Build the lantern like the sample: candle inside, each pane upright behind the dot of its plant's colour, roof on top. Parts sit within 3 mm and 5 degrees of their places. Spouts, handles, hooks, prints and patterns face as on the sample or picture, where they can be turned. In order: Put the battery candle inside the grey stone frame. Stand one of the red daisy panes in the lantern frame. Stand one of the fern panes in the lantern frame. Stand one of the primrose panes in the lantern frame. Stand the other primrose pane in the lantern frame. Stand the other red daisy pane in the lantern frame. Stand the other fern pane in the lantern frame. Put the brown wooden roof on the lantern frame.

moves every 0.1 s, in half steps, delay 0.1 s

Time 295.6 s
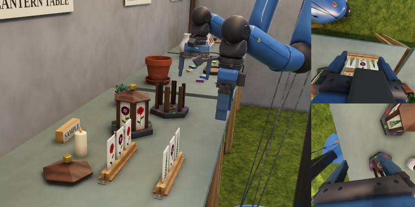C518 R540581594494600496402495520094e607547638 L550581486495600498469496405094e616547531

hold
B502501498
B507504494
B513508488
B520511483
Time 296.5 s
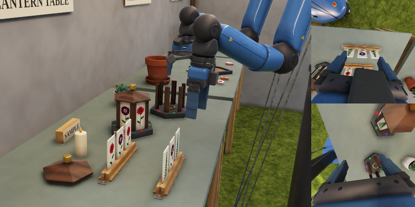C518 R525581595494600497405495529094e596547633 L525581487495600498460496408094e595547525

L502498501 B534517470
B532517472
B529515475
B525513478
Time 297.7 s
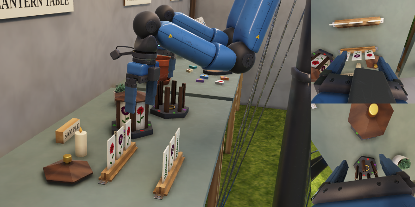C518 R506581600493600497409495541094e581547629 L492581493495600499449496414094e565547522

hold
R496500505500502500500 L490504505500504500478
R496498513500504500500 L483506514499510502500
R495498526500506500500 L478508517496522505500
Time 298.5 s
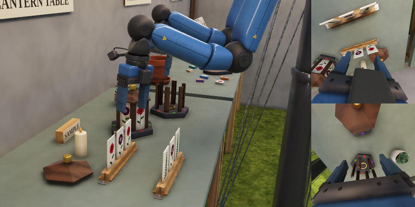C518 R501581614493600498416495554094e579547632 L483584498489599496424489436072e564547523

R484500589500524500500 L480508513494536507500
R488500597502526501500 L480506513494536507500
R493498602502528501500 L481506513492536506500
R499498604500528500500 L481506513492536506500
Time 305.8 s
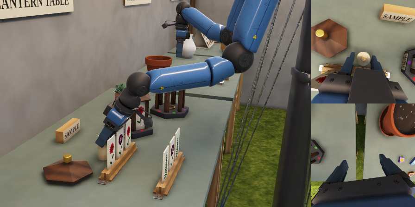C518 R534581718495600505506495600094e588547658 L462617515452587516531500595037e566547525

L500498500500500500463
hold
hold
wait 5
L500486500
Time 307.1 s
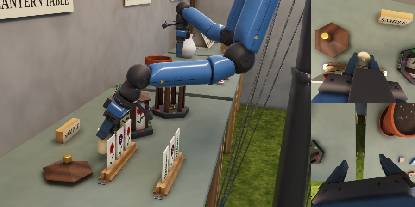C518 R534581718495600505506495600094e588547658 L462606516452587516531500595036e567548526

L514424525
L522420540500504500500
L526418552501508498500
L529416558501510498500
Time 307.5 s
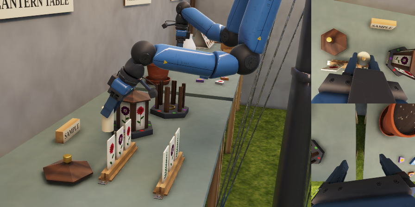C518 R534581718495600505506495600094e588547658 L467588525453587517534500594036e572549528

L530416561501512498500
L532418562500512500500
L533420566500512500500
L537430573501512498500
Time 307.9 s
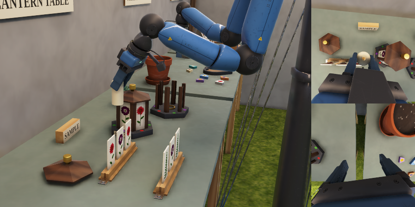C518 R534581718495600505506495600094e588547658 L474570539455587520542500591036e574550530

L541440581501512498500
L545452588501512498500
L548464593500512500500
L549480596502514501500
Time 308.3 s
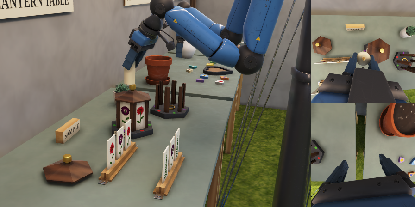C518 R534581718495600505506495600094e588547658 L483561556457587523549501587036e576550533

L548490598502514501500
L548496598501512498500
L550500598501512498500
L550500598502512501500
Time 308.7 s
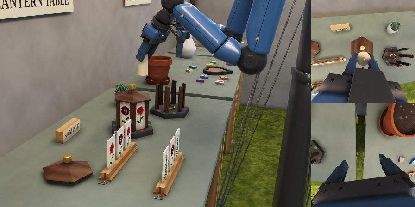C518 R534581718495600505506495600094e588547658 L493560578460588527557500582036e580550536

L550502598502512501500
L548506598502512501500
L548512598502512501500
L549520596502514501500
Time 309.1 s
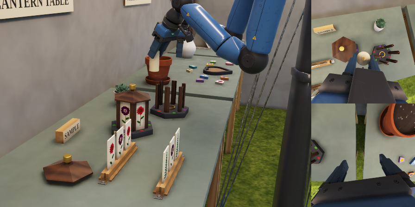C518 R534581718495600505506495600094e588547658 L505562602462587532564500576036e581550539

L549528594502514501500
L548534591502512501500
L547540589502510501500
L544546584502508501500
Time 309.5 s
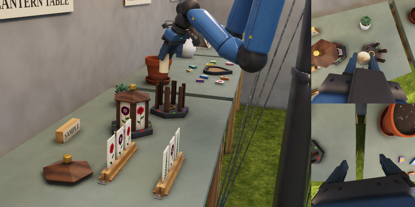C518 R534581718495600505506495600094e588547658 L515570622464587535571500571036e581550542

L539546578500506500500
L530542561500504500500
L519536541
L509526519
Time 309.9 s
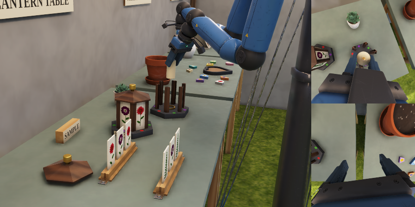C518 R534581718495600505506495600094e588547658 L520578634465587536572500569036e581549547

L503518505
L501510498
hold
hold
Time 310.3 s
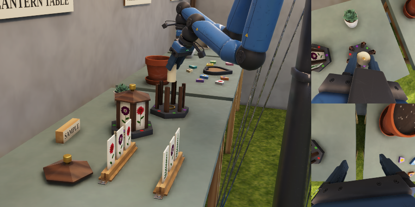C518 R534581718495600505506495600094e588547658 L521581634465587536572500569036e581549546

hold
hold
hold
hold
L500510500
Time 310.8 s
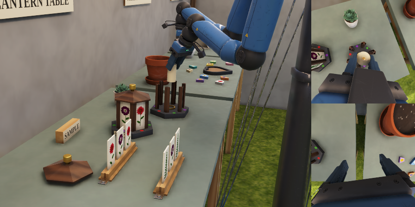C518 R534581718495600505506495600094e588547658 L521581634465587536572500569036e581549546

L500522500
L500530500502500501500
L500538500
L500550500
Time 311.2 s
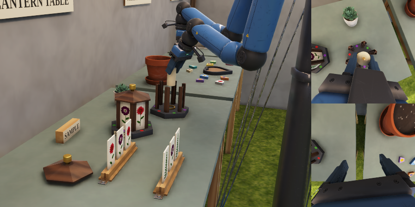C518 R534581718495600505506495600094e588547658 L521589634465586537572500569036e582550545

L500562500
L501570498
L501570498
L501560498
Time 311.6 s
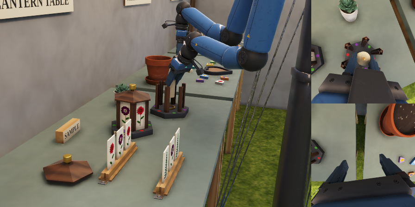C518 R534581718495600505506495600094e588547658 L521603634465586537572500569036e582550544

L502546501
L502530501
L500520500
L500514500
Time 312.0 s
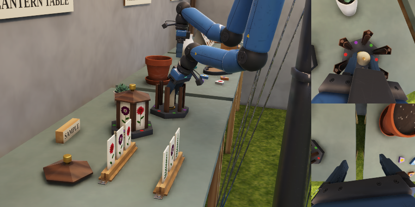C518 R534581718495600505506495600094e588547658 L521611634465586537572500569036e582550545

L500510500
L500506500
hold
hold
L501500498500500500510
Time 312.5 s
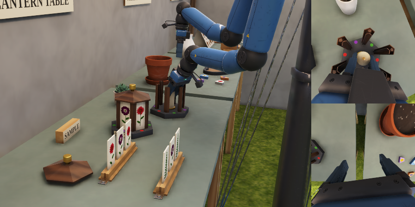C518 R534581718495600505506495600094e588547658 L521612634465586537572500569036e582550545

hold
hold
L500500500
hold
hold
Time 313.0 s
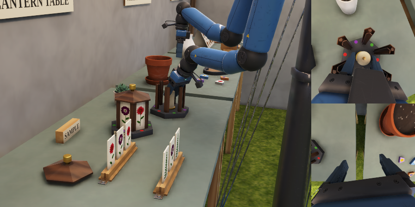C518 R534581718495600505506495600094e588547658 L521612634465586537572500569046e582550545

L500488500
L500472500
L500448500
L501428498
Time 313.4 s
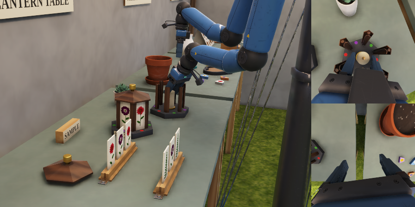C518 R534581718495600505506495600094e588547658 L521604634465586537572500569046e582550544

L500422492
L499426481500500500474
L494444457498504501500
L492466429492508500500
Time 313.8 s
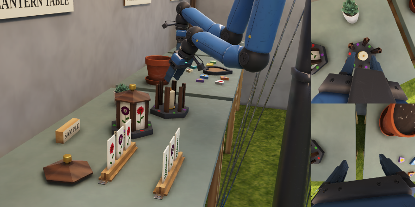C518 R534581718495600505506495600094e588547658 L520590629465586537573500568045e584550541

L490486407485516500500
L489498397482524499500
L490506393480526498500
L491508395480526498500
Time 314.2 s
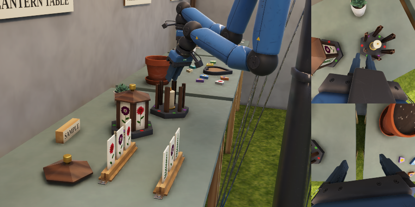C518 R534581718495600505506495600094e588547658 L518589608472591531583507555020e589551532

L491510395480528498500
L490510393480528498500
L488512392480528498500
L486512394482528497500
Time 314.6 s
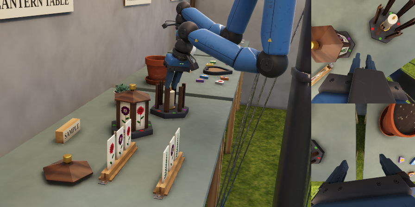C518 R534581718495600505506495600094e588547658 L517591584479595523593512535020e595551528

L479512396483528495500
L467512399481530494500
L458510402481530494500
L451510404483530495500
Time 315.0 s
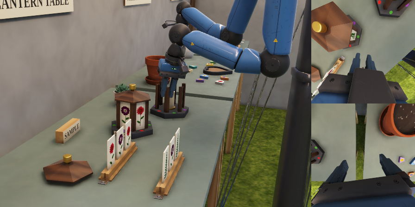C518 R534581718495600505506495600094e588547658 L510593559488598513599510509020e593551530

L446510409483528493500
L441508412484528491500
L436506412486530492500
L436506414486530492500
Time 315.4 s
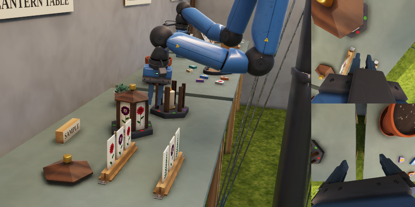C518 R534581718495600505506495600094e588547658 L499595542496600506599505489020e580550532

L439506417489522495500
L441508424493514496500
L454514443494508498500
L470518462
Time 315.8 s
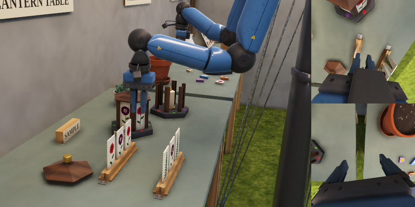C518 R534581718495600505506495600094e588547658 L486598525500600501597500476020e566548530

L487518481
L495514494
L500506500500500500500
L500502500
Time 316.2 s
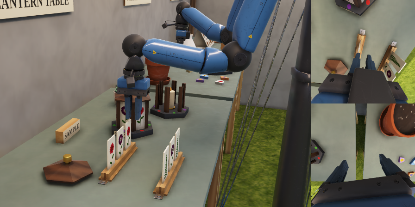C518 R534581718495600505506495600094e588547658 L485600524500600500597500476020e565547530

hold
hold
hold
L493502502
L487504502
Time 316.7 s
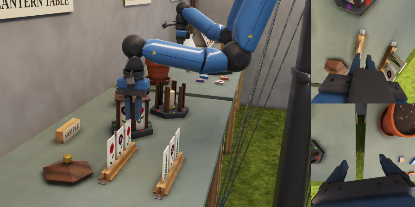C518 R534581718495600505506495600094e588547658 L485601524500600500597500476020e564547530

L482510503500502500500
L482520503500504500500
L487534502
L496550501500502500500
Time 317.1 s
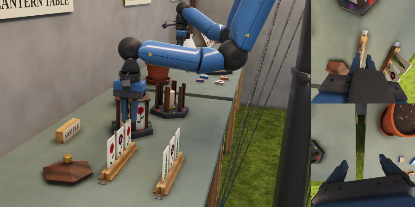C518 R534581718495600505506495600094e588547658 L481605524500600500597500474020e561546529

L500558500
L502554501
L502540501499500502500
L500524500
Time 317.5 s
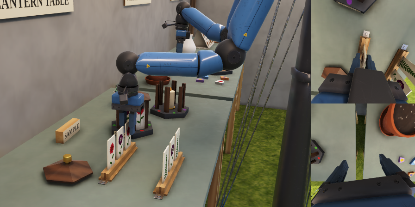C518 R534581718495600505506495600094e588547658 L481617525500600500596500474020e560546529

L500512500
hold
hold
L500498500500500500480
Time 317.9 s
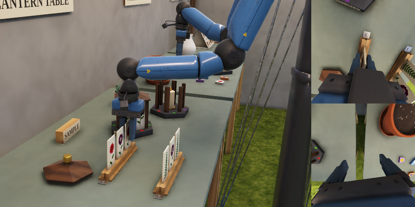C518 R534581718495600505506495600094e588547658 L481618525500600500596500474020e560546530

hold
hold
hold
hold
hold
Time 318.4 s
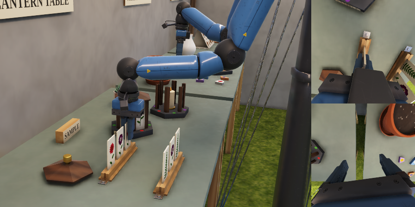C518 R534581718495600505506495600094e588547658 L481618525500600500596500474007e560546530

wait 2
L500488500
L500474500
L500456500
L502442501
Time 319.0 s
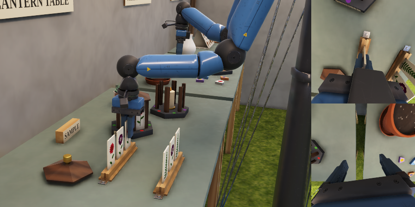C518 R534581718495600505506495600094e588547658 L481613525500600500596500474007e561546530

L507436506
L514438515
L531450536500496500500
L548462556500490500500
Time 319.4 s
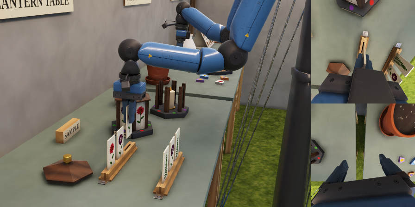C518 R534581718495600505506495600094e588547658 L483601527499600500597501474007e565547531

L561474570501484502500
L565482577501478502500
L568486581503474503500
L566486582503472505500
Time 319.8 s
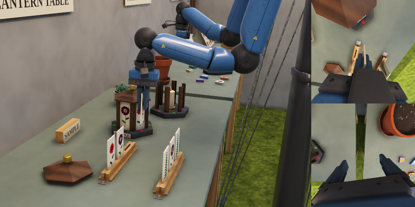C518 R534581718495600505506495600094e588547658 L496595543497600500599503488007e578550533

L561486583505472504500
L556484585506474502500
L551482590506474502500
L548480593506472500500
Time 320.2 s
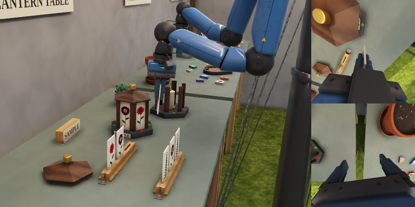C518 R534581718495600505506495600094e588547658 L510591564494600502599506511007e586551533

L541476595505472497500
L534476598505472497500
L526474602505472497500
L524476601505474497500
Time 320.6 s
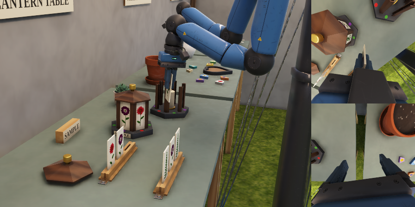C518 R534581718495600505506495600094e588547658 L518586585494600504595504532007e582551537

L524478603505474497500
L523482605503472497500
L521484604503472497500
L522488602503474497500
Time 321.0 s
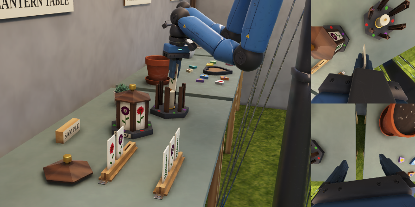C518 R534581718495600505506495600094e588547658 L522582605495600504588502548007e576548548

L524494603501474496500
L524496603498474493500
L525498599496478493500
L524498595495484494500
